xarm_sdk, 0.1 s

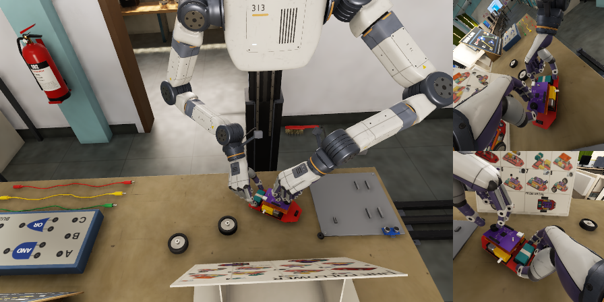R 381 -61 25, 17 51 -84, 96 -27 3, 33, tips 21 15 124, 16 83 125, 6 44 73, -10 40 65, -22 40 58. L 428 28 84, 3 -4 -100, -11 99 -4, 26, tips 15 -26 124, 24 -67 125, 6 -67 125, -10 -40 66, -22 -39 59. Base. Camera 932 -108 771, -72 -5 -70, -1 100 -7
right.set_servo_cartesian([381.2, -60.7, 24.5, 178.0, -32.4, 75.2])
right.set_gripper_position(291)
right.move_thumb(20.7, 15.4, 123.9)
right.move_index(15.7, 83.0, 124.9)
right.move_middle(6.1, 43.7, 73.2)
right.move_ring(-9.6, 40.0, 65.2)
right.move_little(-21.6, 39.7, 58.5)
left.set_servo_cartesian([428.1, 28.3, 84.0, -177.8, 1.2, -173.4])
left.set_gripper_position(232)
left.move_thumb(15.4, -26.0, 124.0)
left.move_index(23.8, -67.2, 125.3)
left.move_middle(6.0, -67.3, 125.0)
left.move_ring(-9.8, -40.0, 65.6)
left.move_little(-21.6, -39.1, 59.2)
base.move(0.0, 0.0, 0.0)

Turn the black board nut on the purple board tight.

right.set_servo_cartesian([378.5, -60.7, 14.7, 179.3, -31.7, 74.8])
right.set_gripper_position(281)
right.move_thumb(15.1, 15.4, 123.9)
right.move_index(15.4, 79.0, 125.0)
right.move_middle(6.1, 43.7, 72.5)
right.move_ring(-9.6, 40.0, 65.3)
right.move_little(-21.5, 39.7, 58.5)
left.set_servo_cartesian([430.5, 27.6, 82.1, -177.1, 1.8, -176.4])
left.set_gripper_position(227)
left.move_thumb(15.8, -26.8, 123.8)
left.move_index(23.8, -66.3, 125.2)
left.move_middle(6.0, -66.7, 124.9)
left.move_ring(-9.9, -40.6, 65.5)
left.move_little(-20.8, -39.1, 59.2)
base.move(0.0, 0.1, 0.0)
